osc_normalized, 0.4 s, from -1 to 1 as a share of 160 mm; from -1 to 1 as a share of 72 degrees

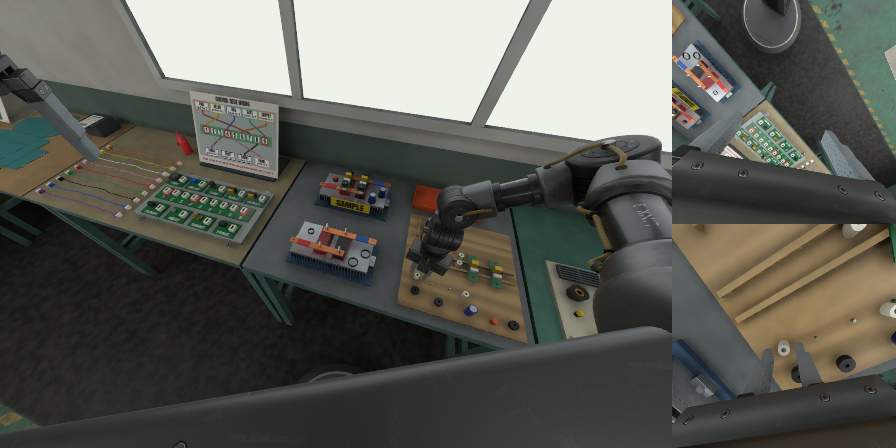R 409 -316 862, 0 0 -100, -66 -75 0, 30. L 400 320 1362, 0 0 -100, -22 98 0, 110. Base. Camera 124 -11 1530, 61 -8 -79, -14 -99 0

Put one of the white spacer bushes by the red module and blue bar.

[0.000, 0.002, -0.081, 0.000, 0.000, 0.000, 0.45, 0.000, 0.000, 0.000, 0.000, 0.000, 0.000, -1.00, 0.000, 0.000, 0.000]
